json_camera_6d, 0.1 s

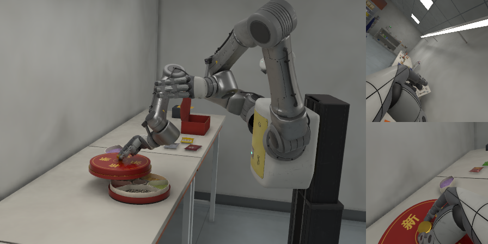R -250 135 1780, -78 63 -3, -22 -23 95, 12, tips 16 32 134, 16 71 135, 7 49 68, -11 47 60. L -68 -108 1319, -100 9 0, -1 -8 100, 104, tips 9 10 133, 25 -112 135, 6 -113 135, -11 -113 131. Base. Camera 670, 4 -97 -22
{"right": {"position": [-0.250, 0.135, 1.780], "rotation": [-0.592, -0.743, -0.312, -0.216, -0.226, 0.950], "gripper": 0.012, "thumb": [0.016, 0.032, 0.134], "index": [0.016, 0.071, 0.135], "middle": [0.007, 0.049, 0.068], "ring": [-0.011, 0.047, 0.060]}, "left": {"position": [-0.068, -0.108, 1.319], "rotation": [-0.090, -0.993, -0.083, -0.008, -0.082, 0.997], "gripper": 0.104, "thumb": [0.009, 0.010, 0.133], "index": [0.025, -0.112, 0.135], "middle": [0.006, -0.113, 0.135], "ring": [-0.011, -0.113, 0.131]}, "base": [0.000, 0.000, 0.000]}

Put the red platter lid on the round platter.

{"right": {"position": [-0.202, 0.146, 1.746], "rotation": [-0.595, -0.741, -0.310, -0.215, -0.225, 0.950], "gripper": 0.000, "thumb": [0.020, 0.074, 0.114], "index": [0.025, 0.028, 0.112], "middle": [0.007, 0.049, 0.068], "ring": [-0.011, 0.047, 0.060]}, "left": {"position": [-0.068, -0.108, 1.320], "rotation": [-0.089, -0.993, -0.083, -0.007, -0.083, 0.997], "gripper": 0.104, "thumb": [0.009, 0.010, 0.133], "index": [0.025, -0.112, 0.135], "middle": [0.006, -0.113, 0.135], "ring": [-0.011, -0.113, 0.131]}, "base": [0.000, 0.000, 0.000]}
